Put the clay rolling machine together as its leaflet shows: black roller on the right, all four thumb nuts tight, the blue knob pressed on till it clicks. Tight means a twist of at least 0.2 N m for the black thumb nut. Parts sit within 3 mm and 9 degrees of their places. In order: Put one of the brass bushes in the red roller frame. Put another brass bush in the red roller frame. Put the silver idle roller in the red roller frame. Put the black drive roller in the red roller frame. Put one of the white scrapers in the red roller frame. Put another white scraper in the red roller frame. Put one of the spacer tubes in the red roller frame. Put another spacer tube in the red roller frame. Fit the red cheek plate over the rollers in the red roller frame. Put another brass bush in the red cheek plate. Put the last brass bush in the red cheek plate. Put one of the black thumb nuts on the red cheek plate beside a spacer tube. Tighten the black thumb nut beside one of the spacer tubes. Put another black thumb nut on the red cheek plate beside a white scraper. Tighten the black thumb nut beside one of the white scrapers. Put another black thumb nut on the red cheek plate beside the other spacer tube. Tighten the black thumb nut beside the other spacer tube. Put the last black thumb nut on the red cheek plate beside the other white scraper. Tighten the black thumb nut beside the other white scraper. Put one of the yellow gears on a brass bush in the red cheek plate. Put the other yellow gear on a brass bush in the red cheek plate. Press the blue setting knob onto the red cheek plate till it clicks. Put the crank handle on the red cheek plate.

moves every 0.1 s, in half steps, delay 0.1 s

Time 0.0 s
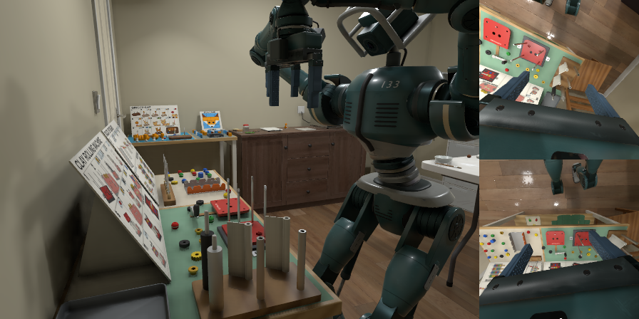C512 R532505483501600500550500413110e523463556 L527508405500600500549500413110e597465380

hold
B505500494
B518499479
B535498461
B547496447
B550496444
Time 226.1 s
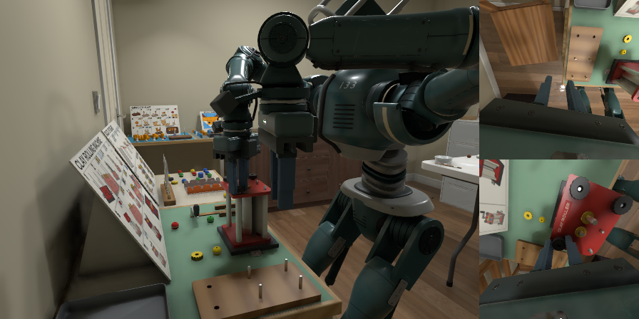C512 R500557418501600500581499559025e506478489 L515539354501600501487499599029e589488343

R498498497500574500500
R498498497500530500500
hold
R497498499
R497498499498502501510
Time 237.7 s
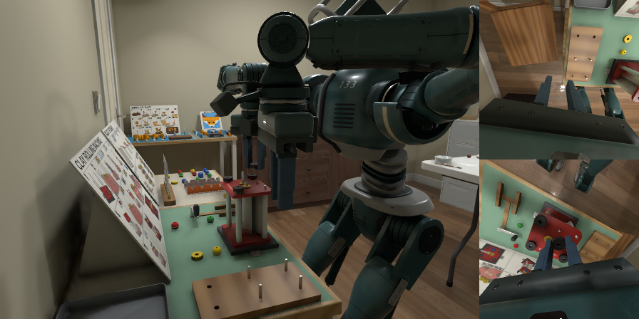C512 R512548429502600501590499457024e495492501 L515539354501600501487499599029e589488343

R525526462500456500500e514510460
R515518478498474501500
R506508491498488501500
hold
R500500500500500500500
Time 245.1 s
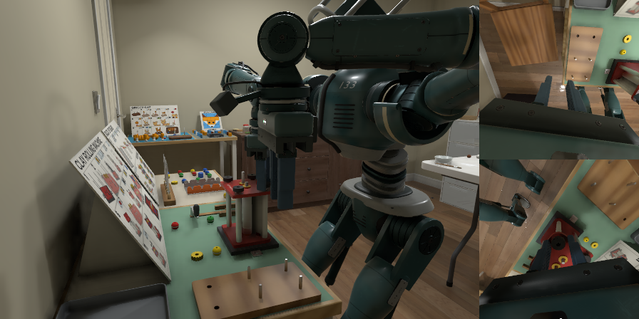C512 R515556423501600500483500401033e498491495 L515539354501600501487499599029e589488344

R500500500500382500500
R500500500500380500500
R500500500500382500500e497512502
R500500500499382498500
R500500500502382499500
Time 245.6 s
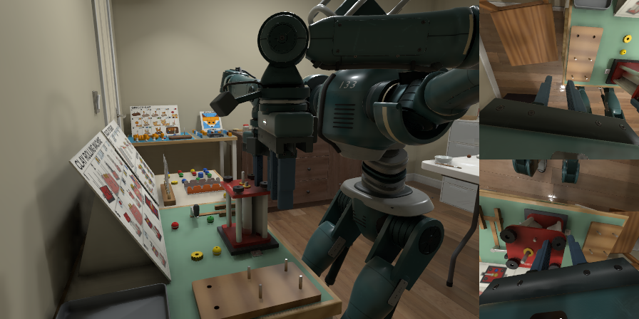C512 R516556423501600500579499439033e496495495 L515539354501600501487499599029e589488343

R500500500500392500500
R500500500500430500500
R499500503500474500500
R500500500
hold
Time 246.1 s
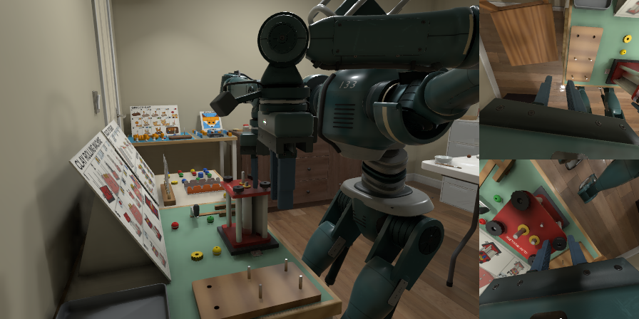C512 R515556423501600500599499487033e496497495 L515539354501600501487499599029e589488343

R500500500500500500467
hold
R500500500
hold
R500500500500508500500
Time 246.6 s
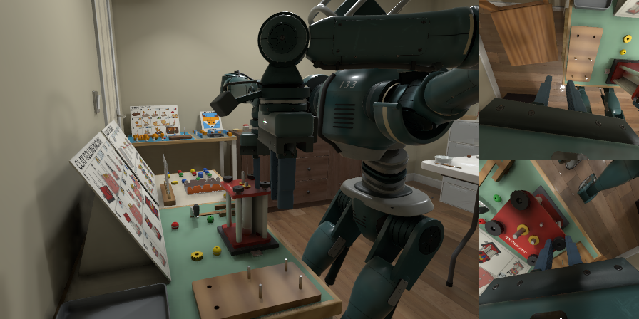C512 R516556423501600500599499487024e496497495 L515539354501600501487499599029e589488343

R500500500500548500500
R500500500500592500500e503484501
R500500500501614502500
R500500500501618502500
R500500500500618500500
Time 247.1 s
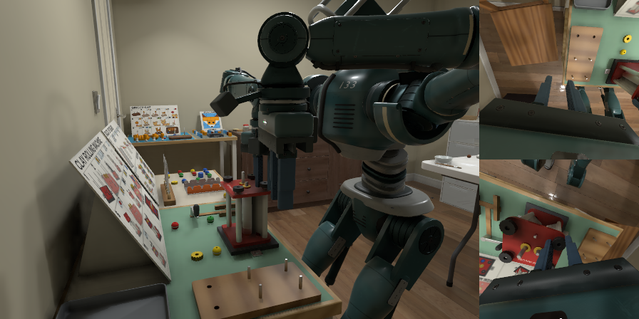C512 R516557423501600500562499422024e497494495 L515539354501600501487499599029e589488343

R500500500500618500500
R500500500503618501500e507480496
R499500498503616501500
R499500498501618502500
R499500498501618502500
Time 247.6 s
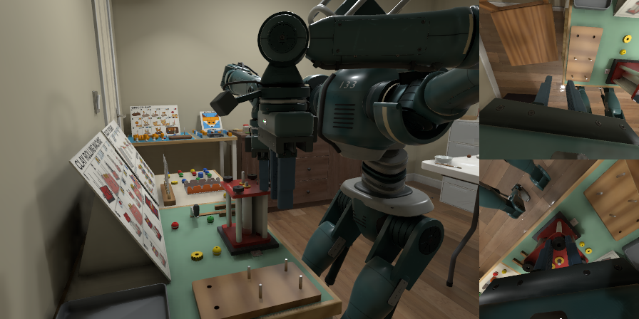C512 R516557423501600500460501408024e498490495 L515539354501600501487499599029e589488344

R499500498500618500500
R499500498500618500500e509474496
R499498498500618500500
R499498498501618502500
R499498498501618502500
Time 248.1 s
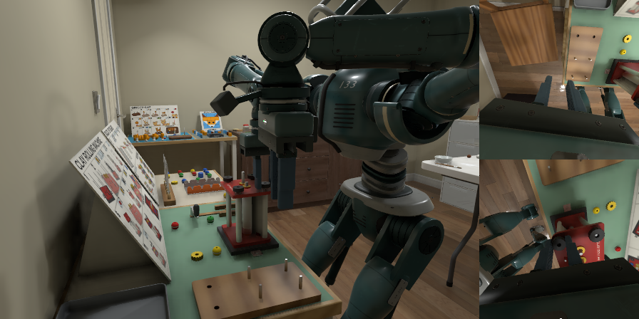C512 R516557423502600500400502492024e500484494 L515539354501600501487499599029e589488343

R498498497500618500500
R498498497500618500500
R498498497501618502500e519468492
R496498498501618502500
R496498498501618502500
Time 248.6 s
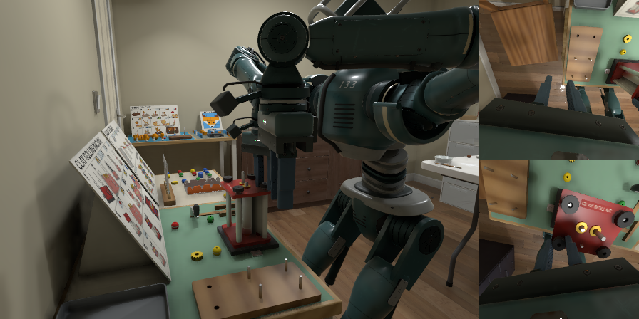C512 R516557423502600500446501584024e504477493 L515539354501600501487499599029e589488343

R496498498501620502500
R496498498501618502500
R496498498501616502500
R496498498501618502500e533464485
R496498498501618502500
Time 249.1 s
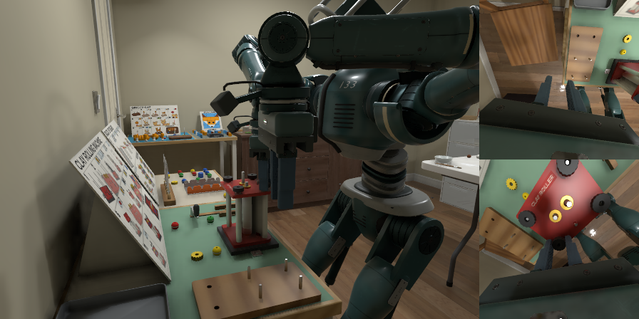C512 R516557423502600499549499587024e510469490 L515539354501600501487499599029e589488343

R496496498501610502500
R496496498501570502500
hold
R496496498500504500500
hold
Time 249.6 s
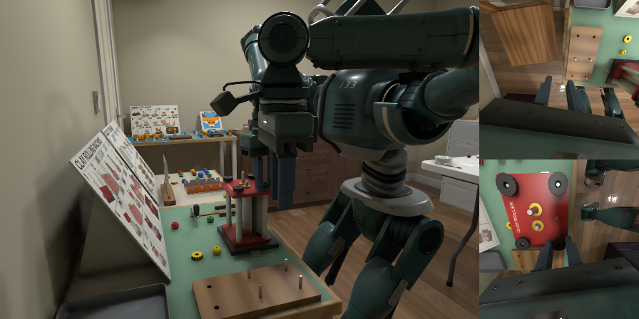C512 R516557423502600500587499550024e515465488 L515539354501600501487499599029e589488343

R496496498500500500510
R496496498500498500509
hold
hold
R501500502500492500500
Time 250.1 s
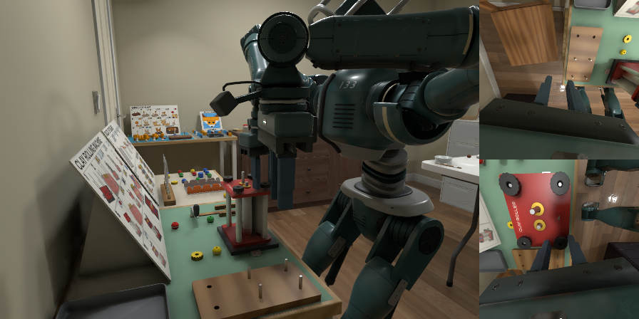C512 R515556423501600500586499550033e514465488 L515539354501600501487499599029e589488343

R501502502500452500500
R500502500500408500500
R500500500500386500500
R500500500500384500500
R500500500500382500500
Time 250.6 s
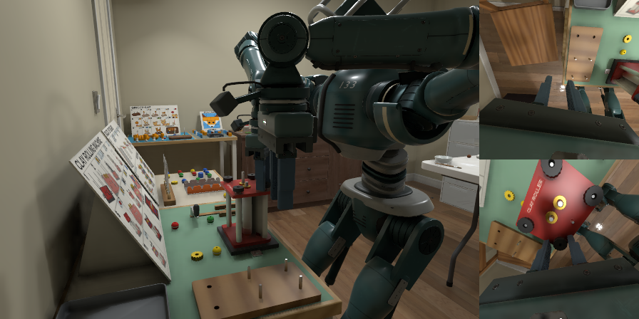C512 R516556423502600500526500596033e508471491 L515539354501600501487499599029e589488343

R500500500500384500500
R500500500500382500500
R500502500500382500500
R500502500500382500500
R500500500500382500500
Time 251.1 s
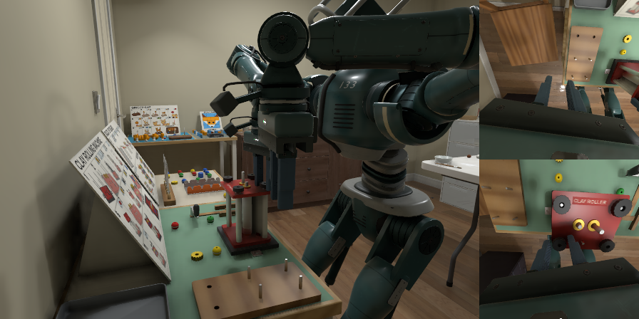C512 R515557423501600500427501569033e503479493 L515539354501600501487499599029e589488343

R500500500499382498500
R500500500499382498500e489520505
R500500500500382500500
R502500499500382500500
R501502502500380500500
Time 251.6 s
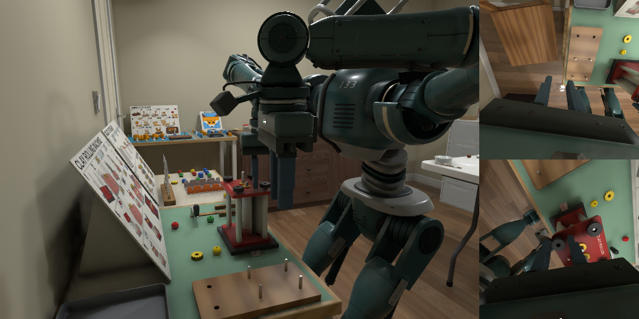C512 R516556423501600500405501468033e500485494 L515539354501600501487499599029e589488343

R500500500499382498500
R500500500499382498500
R500500500500382500500
R500500500500382500500
R500500500500382500500
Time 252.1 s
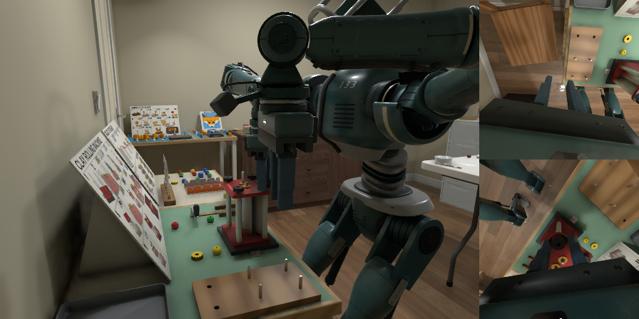C512 R515556423501600500484500401033e497491495 L515539354501600501487499599029e589488343

R500500500499382498500e497512502
R501502502500382500500
R500500500500382500500
R502500499500382500500
R500500500500382500500
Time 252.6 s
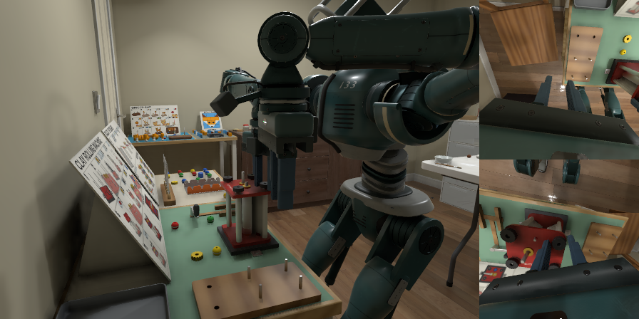C512 R515556423501600500580499440033e497495495 L515539354501600501487499599029e589488343

R500500500499390498500
R500500500500430500500
R500502500500474500500
hold
R500500500
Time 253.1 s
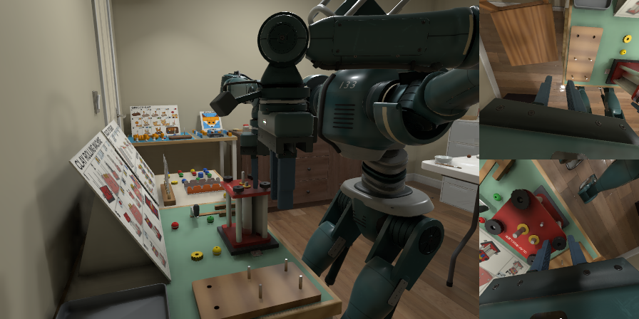C512 R516557423501600500599499489033e496497495 L515539354501600501487499599029e589488343

R500498500500500500467
hold
R500500500
hold
R498500501500510500500
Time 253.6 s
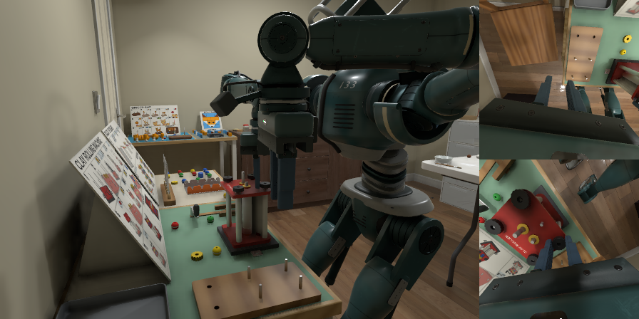C512 R516556423502600500599498489024e496497495 L515539354501600501487499599029e589488343

R498500501500550500500
R498500501501592502500e503484501
R500500500501612502500
R500500500501618502500
R500500500501618502500
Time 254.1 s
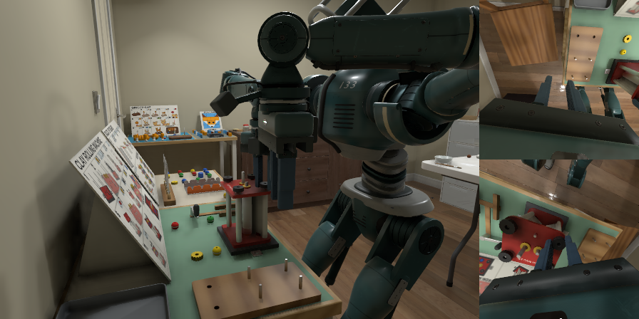C512 R516556423502600500563499423024e497495495 L515539354501600501487499599029e589488344

R500500500503618501500
R500500500503618501500e506478498
R500500500501618502500
R500500500501618502500
R499500498500618500500
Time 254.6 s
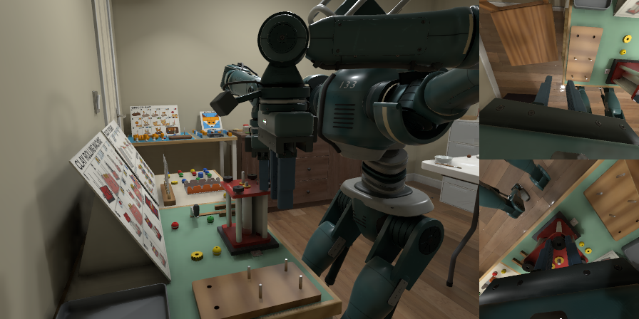C512 R516557423501600500461500408024e498490495 L515539354501600501487499599029e589488343

R499500498500618500500
R499500498500618500500e510476493
R499500498500618500500
R499500498502618499500
R498498497502618499500
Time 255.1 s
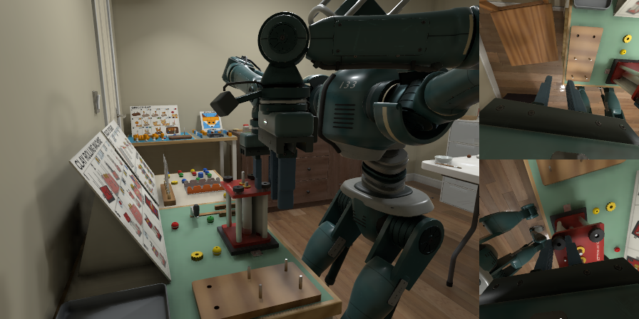C512 R516557423502600500400502491024e500484494 L515539354501600501487499599029e589488343

R498498497500618500500
R498498497501620502500
R498498497501620502500e519468492
R496498498499618503500
R496498498499618503500
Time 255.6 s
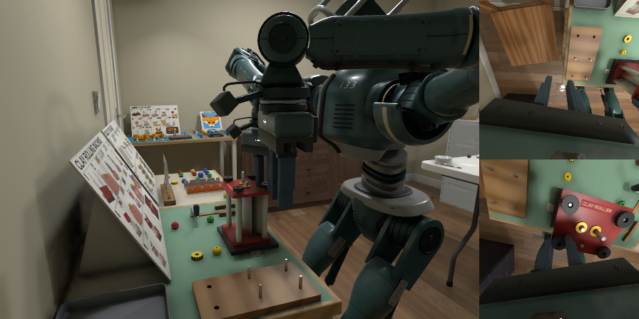C512 R516557423502600500446501584024e503478493 L515539354501600501487499599029e589488344

R496498498501618502500
R496498498501620502500
R496498498501618502500
R496498498501618502500
R496498498501618502500e535464484
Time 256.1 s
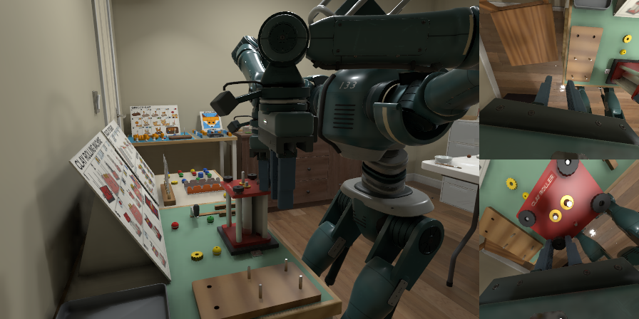C512 R516557423502600500549499587024e509470491 L515539354501600501487499599029e589488344

R496498498501612502500
R496498498501570502500
R497496499501526502500
R497496499500504500500
hold
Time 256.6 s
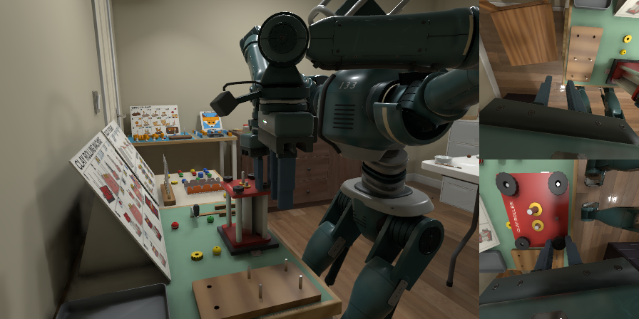C512 R516557423502600500587499550024e514466489 L515539354501600501487499599029e589488344

R497496499500500500510
R497496499500500500509
hold
R500500500
R500500500500492500500
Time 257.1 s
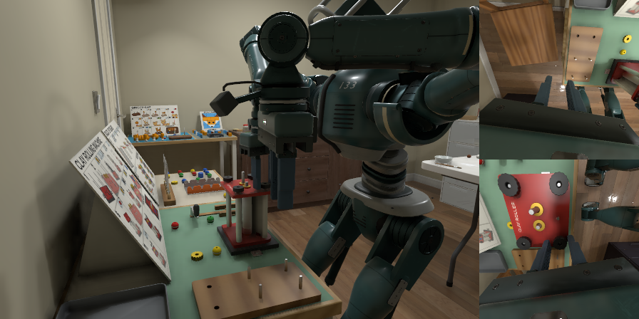C512 R516556423501600500587499550033e514466489 L515539354501600501487499599029e589488344

R500500500500452500500
R500500500500408500500
R500502500500386500500
R500502500500382500500
R500500500500380500500
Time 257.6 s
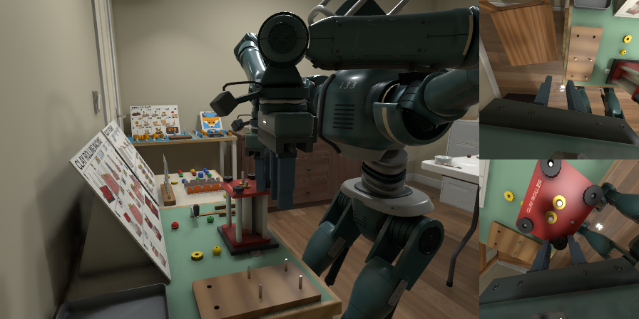C512 R515557423501600500527500596033e508472491 L515539354501600501487499599029e589488344

R500500500500380500500
R500500500500382500500
R500500500500382500500
R500500500500382500500
R500502500500382500500
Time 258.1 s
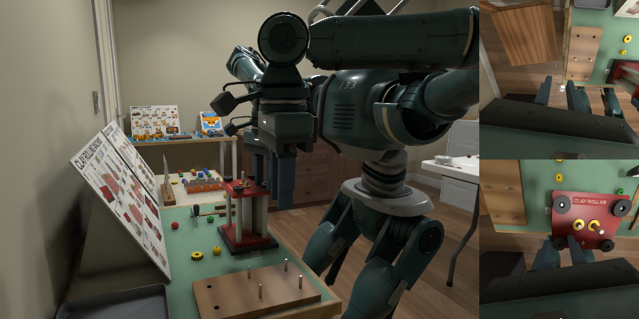C512 R515556423501600500427501568033e502480493 L515539354501600501487499599029e589488343

R500502500499382498500
R500500500499382498500e489520505
R500500500500382500500
R501500502500382500500
R500500500500380500500
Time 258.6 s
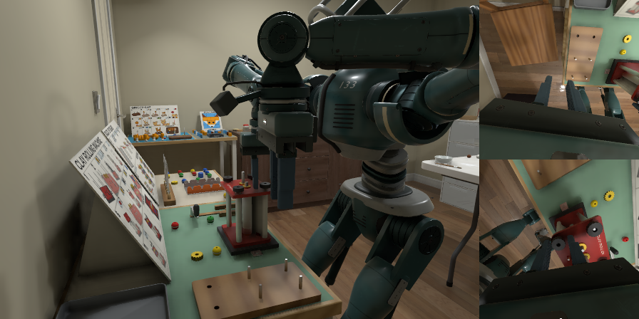C512 R516556423501600500406501467033e499486494 L515539354501600501487499599029e589488343

R500500500500382500500
R502500499499382498500
R500502500499382498500
R500502500500382500500
R500500500500382500500e497512499
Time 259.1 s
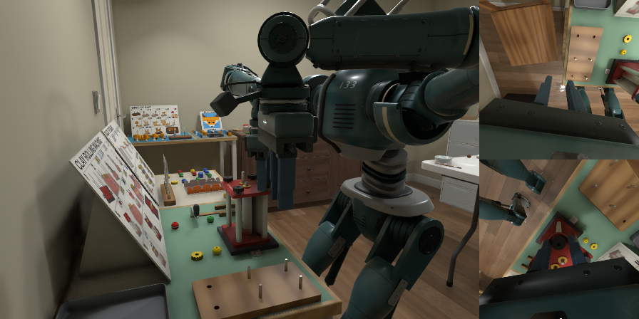C512 R515557423501600500485500401033e497492495 L515539354501600501487499599029e589488343

R502500499500382500500
R500500500500382500500
R500500500500380500500
R500500500500382500500
R501500502499382498500
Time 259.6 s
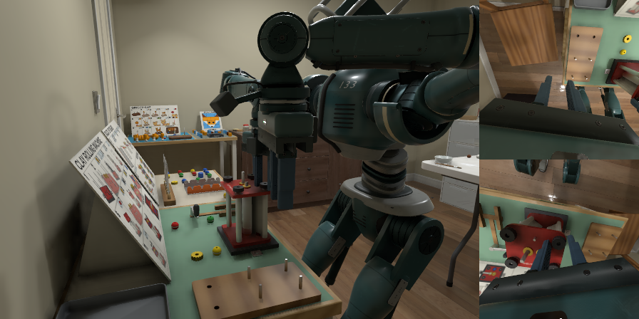C512 R516557423501600500581499441033e496496495 L515539354501600501487499599029e589488343

R500500500499390498500
R500500500500430500500
R500500500
hold
R500500500500500500500
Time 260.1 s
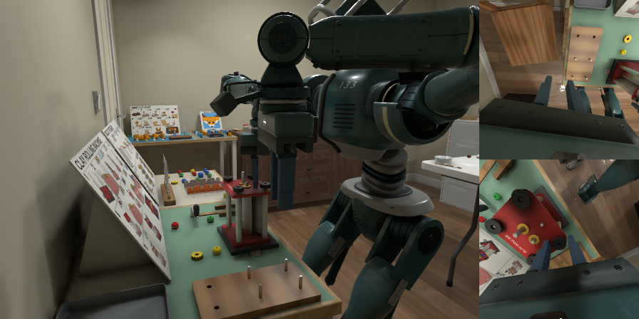C512 R516557423501600500599499490033e496498495 L515539354501600501487499599029e589488343

hold
hold
R500500500500500500467
hold
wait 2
R500500500500508500500
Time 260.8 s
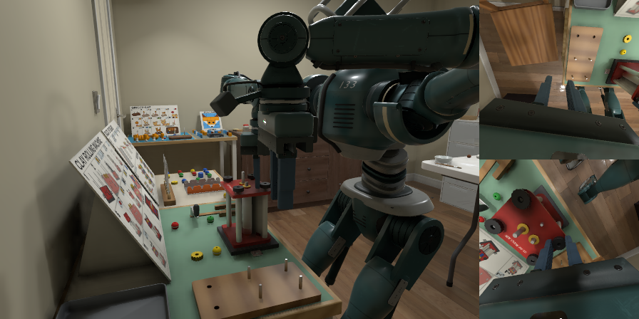C512 R516556423502600500600498490024e496498495 L515539354501600501487499599029e589488343

R500500500500550500500e502490499
R500500500501592502500
R500500500501614502500
R500500500501618502500
R500500500501618502500
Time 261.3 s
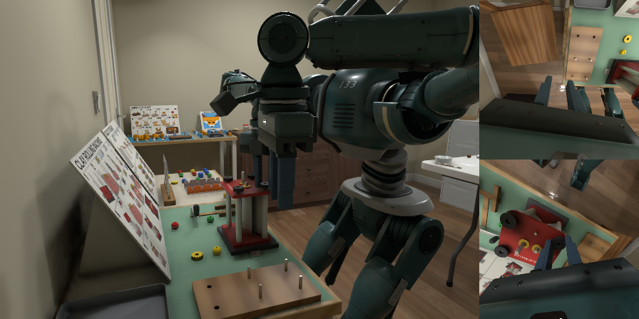C512 R516557423502600500572499431024e496495495 L515539354501600501487499599029e589488343

R500500500501618502500e504482499
R500500500501618502500
R499500498503618501500
R499500498502620499500e508476495
R499500498500618500500
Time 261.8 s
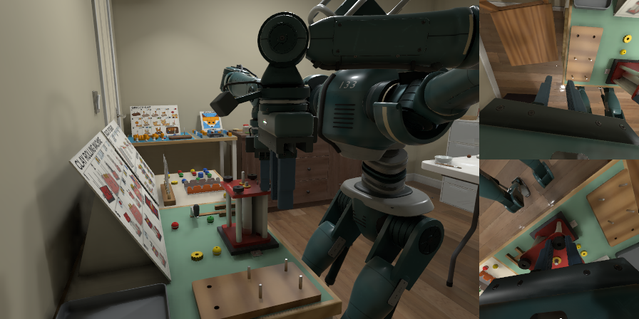C512 R516557423502600500472500404024e498490495 L515539354501600501487499599029e589488343

R499498498501618502500
R499498498501618502500
R499498498501618502500
R499498498500620500500
R499498498500618500500
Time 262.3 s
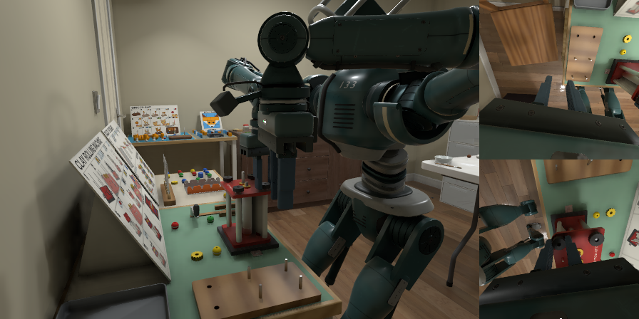C512 R516557423502600500402502480024e500485494 L515539354501600501487499599029e589488343

R499498498500618500500
R498498497501618502500e516470495
R498498497501620502500
R496498498501618502500
R496498498501618502500
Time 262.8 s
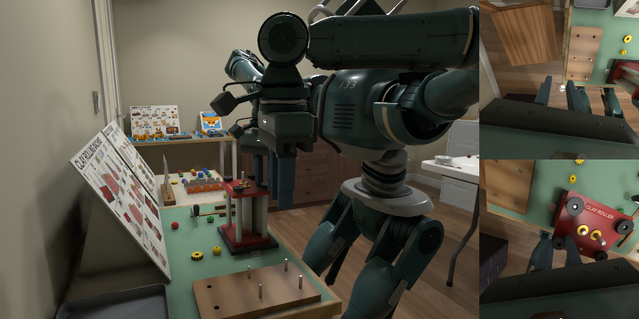C512 R516557423502600500437501578024e503479493 L515539354501600501487499599029e589488344

R496498498501618502500
R496498498501620502500e527462490
R496498498501620502500
R496496498501620502500
R496496498501620502500
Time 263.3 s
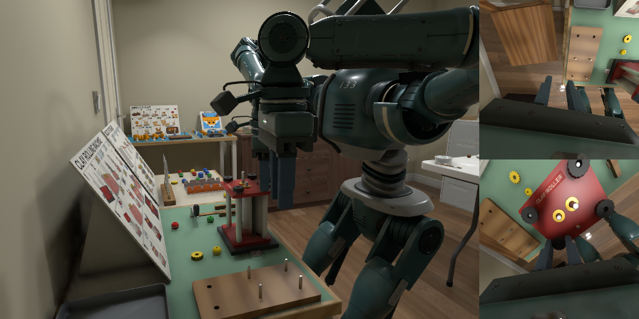C512 R516557423502600500539500592024e509470491 L515539354501600501487499599029e589488343

R496496498501610502500
R496496498501570502500
hold
R496496498500504500500
hold
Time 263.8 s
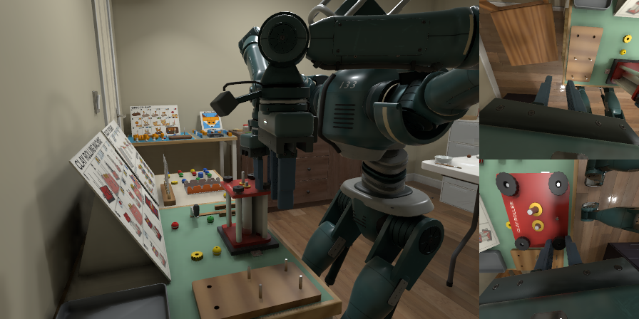C512 R516557423502600500586499550024e513466489 L515539354501600501487499599029e589488343

R496496498500500500510
R496496498500500500509
hold
hold
R501500502500490500500
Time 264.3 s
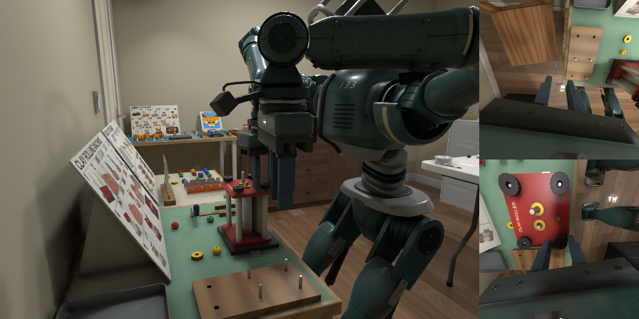C512 R515556423501600500587499550033e513466489 L515539354501600501487499599029e589488343

R501500502500450500500
R500502500500408500500
R500502500500386500500
R500500500500382500500
R500500500500382500500
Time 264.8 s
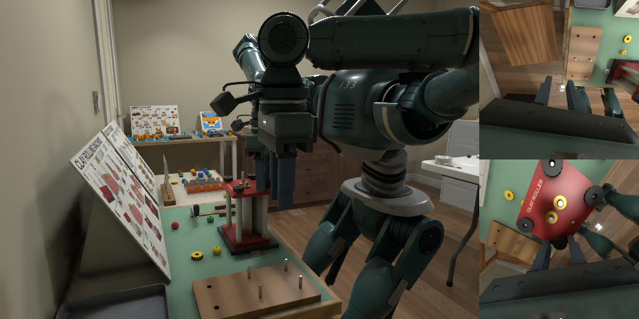C512 R516556423502600500526500596033e507472491 L515539354501600501487499599029e589488343

R500500500500380500500
R500500500500380500500
R500502500500382500500
R500502500500382500500
R500500500499380498500
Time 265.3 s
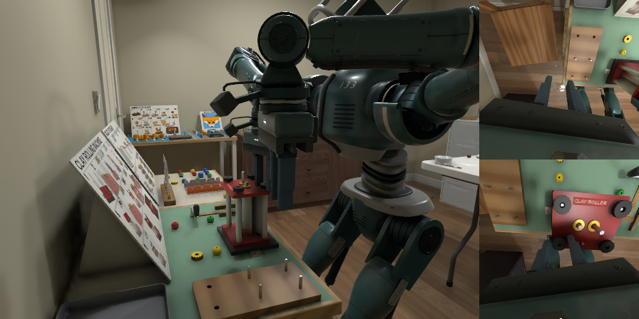C512 R515557423501600500426501567033e502480493 L515539354501600501487499599029e589488343

R500500500499380498500
R501500502500380500500
R500500500500382500500e494516502
R500500500500382500500
R500500500500382500500
